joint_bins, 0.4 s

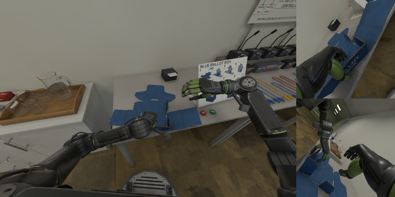R joints 38 47 -20 94 126 -77 -77, 458 -173 227, 19 66 -73, -19 75 63, 50, tips 15 15 124, 21 79 125, 4 79 125, -12 79 122, -28 82 110. L joints 36 20 -65 126 7 -94 55, 389 -6 54, 11 -2 -99, -95 30 -11, 53, tips 15 -10 124, 21 -79 125, 3 -75 125, -13 -78 122, -28 -77 110. Torso joints 363. Base. Head 3 46. Camera 102 3 573, 69 4 -72, 6 -100 0

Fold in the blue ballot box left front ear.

123 135 127 142 120 144 144 115 128 134 128 128 126 128 128 126 128 128 127 128 128 126 128 129 125 129 137 129 116 129 194 128 136 128 127 117 128 128 116 128 128 116 128 128 117 126 128 128 128 128 128 128
